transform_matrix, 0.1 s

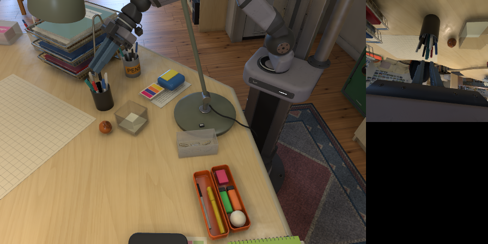R 564 -467 184, 77 -18 -61, 20 98 -4, 17. Camera 1025 222 732, -56 -39 -73, -57 82 0
matrix: -0.602 0.201 0.773 0.564 0.089 0.979 -0.185 -0.467 -0.793 -0.043 -0.607 0.184; gripper: 0.017

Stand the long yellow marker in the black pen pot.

matrix: -0.624 0.235 0.746 0.536 0.161 0.972 -0.172 -0.447 -0.765 0.013 -0.644 0.213
